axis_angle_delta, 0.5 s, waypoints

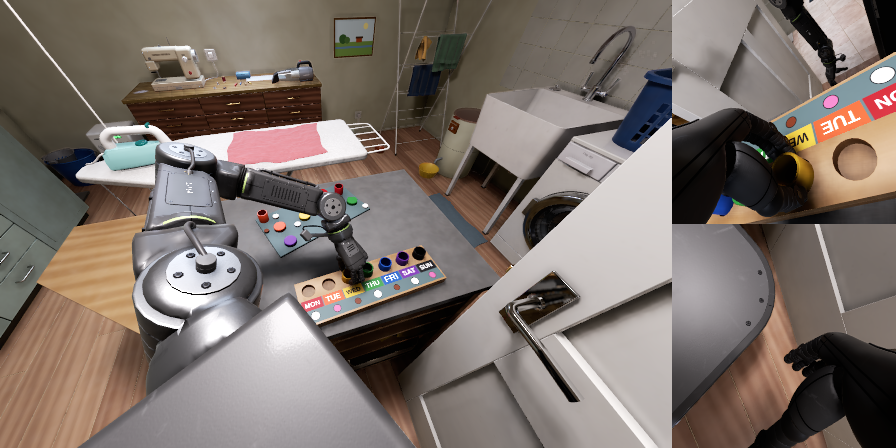R 41 -261 355, -49 -8 -87, 87 -2 -49, 81, tips 13 -10 103, 18 89 104, 3 90 105, -11 90 102, -24 88 86. L 340 273 824, -1 0 -100, 6 100 0, 27, tips 12 -19 104, 20 -58 105, 5 -59 105, -8 -34 48, -18 -34 43. Base. Head 48 47. Camera 104 60 1363, 46 51 -73, 74 -67 0

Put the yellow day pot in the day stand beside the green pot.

right position: 0.0 0.0 0.0; thumb: 0.0 0.0 0.0; index: 0.0 0.0 0.0; ring: 0.0 0.0 0.0
left position: 0.0 0.0 0.6; gripper: 3.0; thumb: 0.0 0.1 0.0; index: 0.0 -0.2 0.1; middle: 0.0 -0.1 0.0; ring: 0.0 0.1 0.0; little: 0.0 0.0 0.0
base: 0.0 0.0 0.0
